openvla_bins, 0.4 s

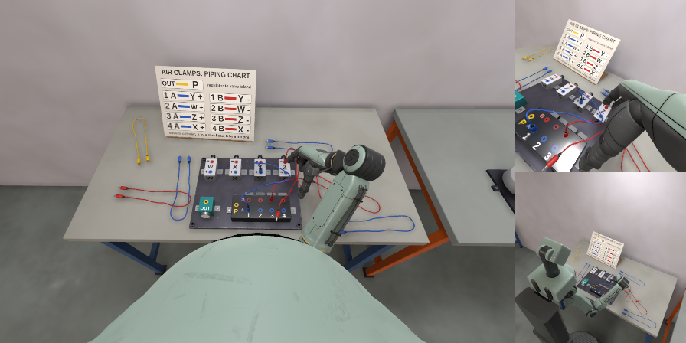R 126 15 758, -33 58 74, -19 -81 55, 83, tips 19 -13 147, 20 125 148, 8 53 89, -13 48 80. Base. Head 0 56. Camera 810, 0 -56 -83

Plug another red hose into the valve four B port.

157 126 137 130 143 126 125 128 144 129 127 113 129 128 128 128 128 128 128 128 128 128 128 128
